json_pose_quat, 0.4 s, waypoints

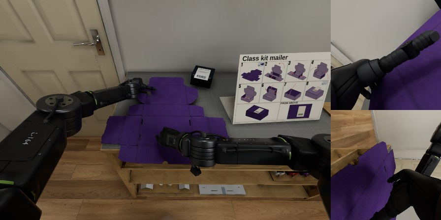R 442 25 53, 69 -1 -72, 2 100 0, 60, tips 13 -11 103, 13 89 104, 5 36 62, -8 33 56, -18 32 50. L 774 218 16, 42 4 -91, -90 -9 -42, 14, tips 102 -1 26, 15 -26 82, 5 -28 78, -8 -26 76, -15 -27 69. Base. Head 6 46. Camera 135 9 528, 69 7 -72, 11 -99 0
{"right": {"position": [0.442, 0.025, 0.053], "rotation": [0.374, 0.008, 0.927, -0.004], "gripper": 0.060, "thumb": [0.013, -0.011, 0.103], "index": [0.013, 0.089, 0.104], "middle": [0.005, 0.036, 0.062], "ring": [-0.008, 0.033, 0.056], "little": [-0.018, 0.032, 0.050]}, "left": {"position": [0.774, 0.218, 0.016], "rotation": [0.159, -0.725, 0.655, -0.144], "gripper": 0.014, "thumb": [0.102, -0.001, 0.026], "index": [0.015, -0.026, 0.082], "middle": [0.005, -0.028, 0.078], "ring": [-0.008, -0.026, 0.076], "little": [-0.015, -0.027, 0.069]}, "base": [0.000, 0.000, 0.000], "head": [0.105, 0.803]}

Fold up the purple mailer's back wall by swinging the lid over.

{"right": {"position": [0.467, 0.019, 0.010], "rotation": [0.405, 0.031, 0.914, -0.013], "gripper": 0.061, "index": [0.013, 0.088, 0.104]}, "left": {"position": [0.773, 0.218, 0.016], "thumb": [0.103, -0.001, 0.027], "index": [0.016, -0.027, 0.080], "ring": [-0.008, -0.026, 0.075], "little": [-0.014, -0.029, 0.070]}, "head": [0.101, 0.803]}
